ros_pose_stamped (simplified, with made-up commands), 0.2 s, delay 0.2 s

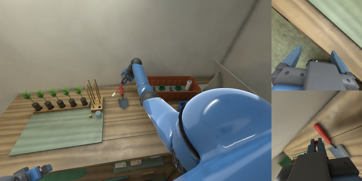R 740 -436 100, 41 29 -87, -76 -42 -50, 11. L 469 221 64, 43 0 -91, 0 -100 0, 94. Base. Camera 95 -52 708, 57 -46 -68, -62 -78 0
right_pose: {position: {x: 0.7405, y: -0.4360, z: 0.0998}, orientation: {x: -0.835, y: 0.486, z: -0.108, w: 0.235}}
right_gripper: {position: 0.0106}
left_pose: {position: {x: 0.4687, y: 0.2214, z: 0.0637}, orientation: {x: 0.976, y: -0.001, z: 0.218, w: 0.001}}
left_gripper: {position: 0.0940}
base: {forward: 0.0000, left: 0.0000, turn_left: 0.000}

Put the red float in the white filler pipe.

right_pose: {position: {x: 0.7407, y: -0.4361, z: 0.1124}, orientation: {x: -0.835, y: 0.486, z: -0.107, w: 0.236}}
right_gripper: {position: 0.0000}
left_pose: {position: {x: 0.4689, y: 0.2213, z: 0.0635}, orientation: {x: 0.976, y: -0.001, z: 0.218, w: 0.001}}
base: {forward: 0.0000, left: -0.0001, turn_left: 0.000}
